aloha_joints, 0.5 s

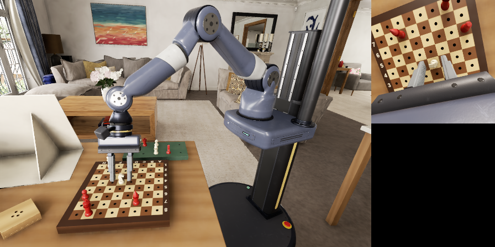R joints -6 67 56 23 51 -80, 669 134 827, 11 32 -94, 95 -31 0, 36. Torso joints 520. Base. Camera 683 601 1182, -38 -84 -39, -92 40 4
[-0.104, 1.164, 0.986, 0.410, 0.885, -1.402, 0.33, 0.520, 0.000, 0.000, 0.000]

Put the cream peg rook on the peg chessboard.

[-0.101, 1.128, 0.996, 0.402, 0.908, -1.383, 0.33, 0.520, 0.000, 0.000, 0.001]
